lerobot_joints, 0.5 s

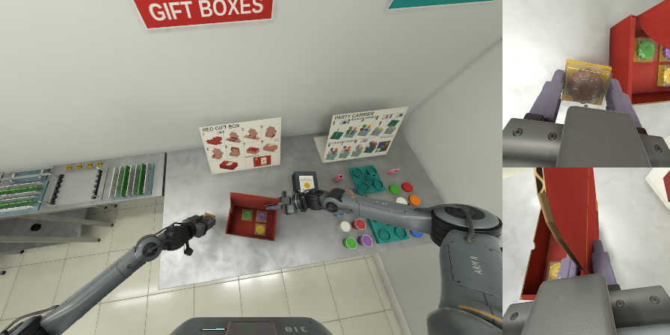R joints 59 48 -114 95 -6 21 41, 377 -83 1034, 1 85 -53, 100 -1 0, 19. L joints -16 51 -33 115 -22 -36 64, 315 209 979, 38 -32 -87, -30 -93 20, 57. Torso joints 697. Base. Head 0 66. Camera 220 0 1807, 41 0 -91, 0 -100 0
{"right_j1.pos": 59.2, "right_j2.pos": 48.2, "right_j3.pos": -113.7, "right_j4.pos": 95.4, "right_j5.pos": -6.4, "right_j6.pos": 20.9, "right_j7.pos": 40.7, "right_grip.pos": 21, "left_j1.pos": -15.7, "left_j2.pos": 51.2, "left_j3.pos": -33.3, "left_j4.pos": 114.8, "left_j5.pos": -22.3, "left_j6.pos": -35.5, "left_j7.pos": 64.0, "left_grip.pos": 61, "t1.pos": 697.4, "forward.pos": 0.0, "left.pos": 0.0, "turn_left.pos": 0.0, "pan.pos": -0.1, "tilt.pos": 65.9}

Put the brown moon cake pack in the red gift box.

{"right_j1.pos": 59.2, "right_j2.pos": 48.2, "right_j3.pos": -113.7, "right_j4.pos": 95.4, "right_j5.pos": -6.5, "right_j6.pos": 20.9, "right_j7.pos": 40.7, "right_grip.pos": 20, "left_j1.pos": -9.5, "left_j2.pos": 30.8, "left_j3.pos": -47.1, "left_j4.pos": 114.6, "left_j5.pos": -8.9, "left_j6.pos": -62.1, "left_j7.pos": 59.4, "left_grip.pos": 57, "t1.pos": 697.2, "forward.pos": 0.0, "left.pos": 0.0, "turn_left.pos": 0.0, "pan.pos": -0.1, "tilt.pos": 65.9}
